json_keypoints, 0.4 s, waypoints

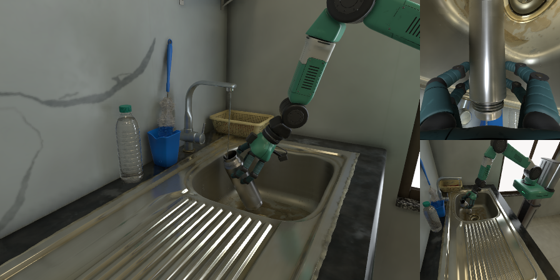R 672 9 782, 58 16 -80, -50 85 -19, 57, tips 19 -41 147, 18 32 146, -18 31 146, -18 -39 146. Camera 306 794 1191, 48 -81 -33, -86 -51 0
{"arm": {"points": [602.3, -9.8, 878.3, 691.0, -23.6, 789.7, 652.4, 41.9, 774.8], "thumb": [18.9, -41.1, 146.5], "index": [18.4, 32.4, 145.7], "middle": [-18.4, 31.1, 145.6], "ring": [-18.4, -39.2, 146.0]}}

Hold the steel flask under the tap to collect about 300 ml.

{"arm": {"points": [601.3, -10.4, 879.7, 686.6, -17.7, 790.0, 655.2, 35.5, 777.9], "thumb": [18.6, -13.4, 139.8], "index": [19.4, -9.6, 127.7], "middle": [-17.4, -9.9, 127.6], "ring": [-17.4, 8.7, 128.0]}}
